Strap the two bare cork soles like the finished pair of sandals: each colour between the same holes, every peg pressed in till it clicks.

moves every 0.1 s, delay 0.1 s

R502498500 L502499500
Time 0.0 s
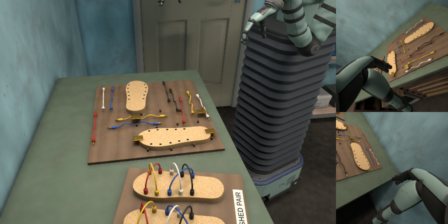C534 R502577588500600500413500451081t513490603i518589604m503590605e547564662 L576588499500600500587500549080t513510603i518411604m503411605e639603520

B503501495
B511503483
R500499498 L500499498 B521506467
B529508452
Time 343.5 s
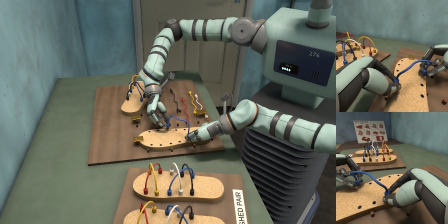C534 R497646446559571461444501417000t513531605i513549605m506538553e506597550 L516646431444565552569502572000t513468604i513450605m506463553e617612381

R501500500
R501501500 L501502500
R502502500 L501503500
R502502500 L502504500
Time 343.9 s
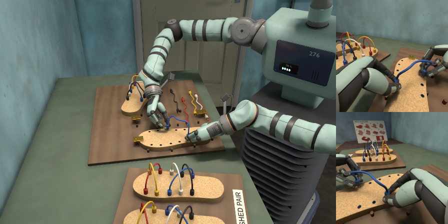C534 R497647446559571461444501417000t513530605i513549605m506538553e506597550 L516647431444565552569502572000t514468604i513450605m506463553e617612382

R501502500
L501501500t499489496m500500499
hold
L501501500
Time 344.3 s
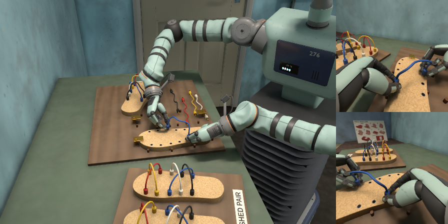C534 R497648446559571461444501417000t513530605i513549605m506538553e506598550 L517647431444565552569502572000t514468604i513450605m506463553e617613382

hold
hold
Rt500507498i501493498 Lt499495498i501506498
Rt499500500i500499500 Lt499500500i500501500
Rt500499500i500501500 L501500500t500501500i500499500
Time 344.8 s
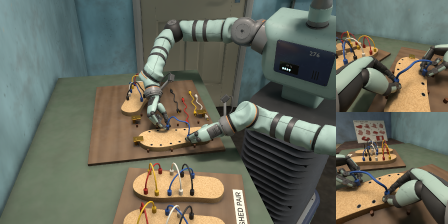C534 R497648446559571461444501417001t514530605i513549606m506538553e506598550 L517648431444565552569502572000t514469604i513449605m506463553e617613382

Rt500499500i500501500 Lt500501500i500498500
Rt500498500i500502500 Lt500501500
Rt500498500i500503500
Rt500498499
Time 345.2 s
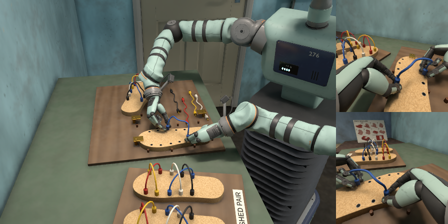C534 R497648446559571461444501417005t513527605i513552606m506538553e506598550 L517648431444565552569502572003t514471604i513447605m506463553e617613381

Rt500498500m500500502 Li500501500
Rt500499500m500499504 Lt500502500m500500502
Lt500503500m500501504
Rm500498504 Lm500500502
R502497500m500498504 L501497500m500500502
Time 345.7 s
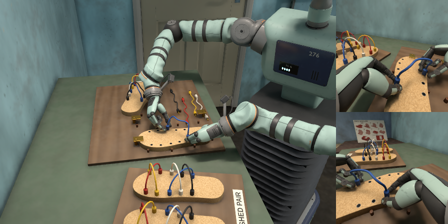C534 R497648446559571461444502417007t513526605i513553606m506537557e506598550 L517648431444565552569502572004t514473604i513448605m506463555e617613381

R502495500 L501495500
R502493500m500500502 L500493500
R502491499t499506500i500494500m499502503 L500491500t499495500i500504500m499500507
R502490498 L500490500e497492499
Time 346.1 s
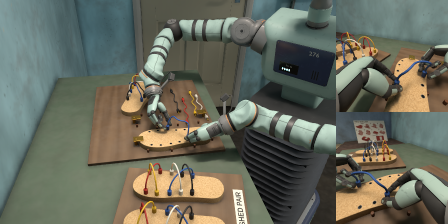C534 R497646446559571461444501417005t513527605i513552606m505535561e506596550 L516645431444565552569502572004t513473604i513449605m506463558e617611381

R502491499t500506500i501493500 L499491500i500504500e497493499
R501494499t500501499i501493499 L500494500t500495500i501505500e498496500
R501496499t501507498i501493498 L501496500t500495500e499498500
Rt502517494i503484493m500500498 Lt500495500i500505500e499499500
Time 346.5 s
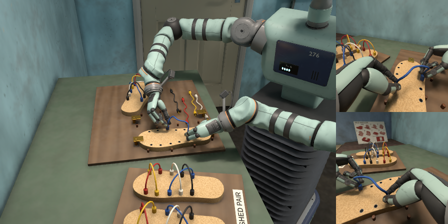C534 R498644445559571461444502417000t512530605i514545606m505537563e506595550 L516643431444565552569502572000t512468605i514453606m505463563e616609381

R501498501t503527488i505477487m501500497 L501499499t500493499i500505499
R501499501i504478488 L502500499t501492499i501506498
R500502500t502518493i503486494m500500497 L502503499t500493499i500503499
R499505500t502513495i502491496m500500497 L501506498t501486495i502514495m500500498
